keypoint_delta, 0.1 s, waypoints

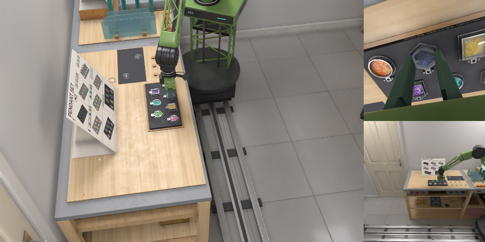R -94 1327 1335, 0 100 -1, 13 -1 -99, 31. Base. Camera 1359, -2 75 66, 100 3 0

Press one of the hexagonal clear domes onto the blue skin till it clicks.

R500500500499500510501500490 B500500500
